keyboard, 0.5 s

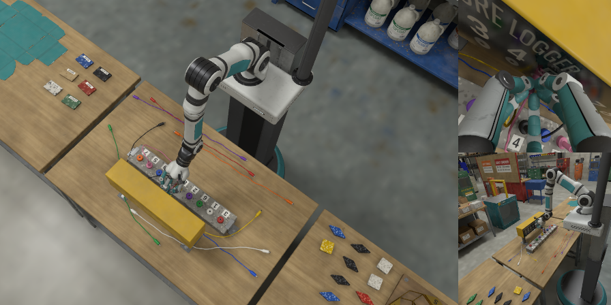R -162 1797 656, -41 73 -54, -61 22 76, 11, tips 0 -13 145, 10 -3 144, 6 10 144, -11 13 147, -17 -5 147. Base. Camera 1965, 5 90 42, 100 -6 0

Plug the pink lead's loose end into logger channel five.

> d7 r3 w9 z11 thumb 0 -8 2 index 9 -3 3 middle 6 8 2 ring -6 9 3 little -9 -2 3
